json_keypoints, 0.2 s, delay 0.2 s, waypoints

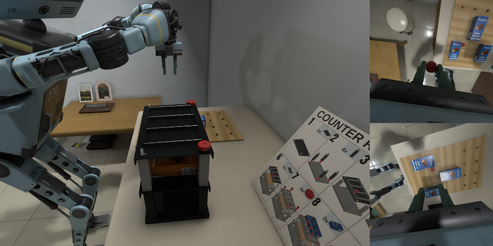R 590 -2 1086, -1 1 -100, 100 -9 -1, 35. L 587 202 1124, 0 -1 -100, -21 -98 1, 27. Base. Camera 499 -883 1307, 15 86 -48, 98 -18 -2
{"right": {"points": [590.5, -2.7, 1206.0, 562.2, 0.6, 1086.3, 617.0, -4.3, 1085.8]}, "left": {"points": [587.6, 202.6, 1243.7, 582.6, 178.9, 1123.9, 592.4, 224.7, 1123.6]}, "base": [0.0, 0.0, 0.000]}

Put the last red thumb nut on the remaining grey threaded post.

{"right": {"points": [590.5, -2.7, 1146.0, 558.7, 0.9, 1026.3, 620.5, -4.6, 1025.8]}, "left": {"points": [587.2, 202.7, 1243.5, 585.1, 191.8, 1123.6, 589.3, 211.4, 1123.4]}, "base": [0.2, -0.3, 0.000]}
